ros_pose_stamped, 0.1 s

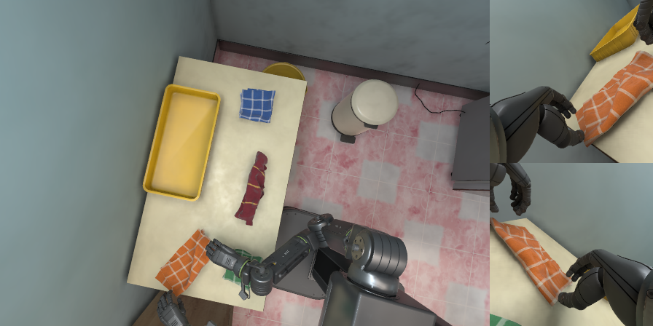R 454 -35 51, 38 -5 -92, 91 -13 38, 28, tips 13 19 105, 18 60 106, 3 60 106, -11 60 102, -23 62 92. L 545 147 52, 31 -17 -93, -81 46 -36, 30, tips 12 -18 104, 17 -61 106, 3 -61 105, -11 -61 102, -23 -63 91. Base. Camera 418 -282 995, 2 -7 -100, -96 -27 0
right_pose: {position: {x: 0.4539, y: -0.0351, z: 0.0510}, orientation: {x: 0.741, y: 0.642, z: 0.130, w: 0.146}}
right_gripper: {position: 0.0282}
right_thumb: {thumb_x: 0.0126, thumb_y: 0.0190, thumb_z: 0.1047}
right_index: {index_x: 0.0179, index_y: 0.0597, index_z: 0.1057}
right_middle: {middle_x: 0.0034, middle_y: 0.0600, middle_z: 0.1055}
right_ring: {ring_x: -0.0105, ring_y: 0.0599, ring_z: 0.1017}
right_little: {little_x: -0.0231, little_y: 0.0616, little_z: 0.0920}
left_pose: {position: {x: 0.5454, y: 0.1473, z: 0.0519}, orientation: {x: -0.494, y: 0.850, z: -0.156, w: 0.093}}
left_gripper: {position: 0.0300}
left_thumb: {thumb_x: 0.0122, thumb_y: -0.0181, thumb_z: 0.1043}
left_index: {index_x: 0.0174, index_y: -0.0606, index_z: 0.1057}
left_middle: {middle_x: 0.0031, middle_y: -0.0608, middle_z: 0.1051}
left_ring: {ring_x: -0.0107, ring_y: -0.0614, ring_z: 0.1024}
left_little: {little_x: -0.0235, little_y: -0.0628, little_z: 0.0915}
base: {forward: 0.0000, left: 0.0000, turn_left: 0.000}

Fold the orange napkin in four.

right_pose: {position: {x: 0.4527, y: -0.0281, z: 0.0435}, orientation: {x: 0.779, y: 0.597, z: 0.116, w: 0.152}}
right_gripper: {position: 0.0281}
right_thumb: {thumb_x: 0.0126, thumb_y: 0.0184, thumb_z: 0.1045}
right_index: {index_x: 0.0181, index_y: 0.0602, index_z: 0.1058}
right_middle: {middle_x: 0.0032, middle_y: 0.0604, middle_z: 0.1055}
right_little: {little_x: -0.0233, little_y: 0.0622, little_z: 0.0914}
left_pose: {position: {x: 0.5423, y: 0.1480, z: 0.0451}, orientation: {x: -0.494, y: 0.849, z: -0.161, w: 0.096}}
left_gripper: {position: 0.0302}
left_thumb: {thumb_x: 0.0123, thumb_y: -0.0178, thumb_z: 0.1044}
left_index: {index_x: 0.0173, index_y: -0.0608, index_z: 0.1057}
left_middle: {middle_x: 0.0031, middle_y: -0.0610, middle_z: 0.1044}
left_ring: {ring_x: -0.0108, ring_y: -0.0620, ring_z: 0.1023}
left_little: {little_x: -0.0226, little_y: -0.0634, little_z: 0.0915}
base: {forward: 0.0001, left: -0.0002, turn_left: 0.000}
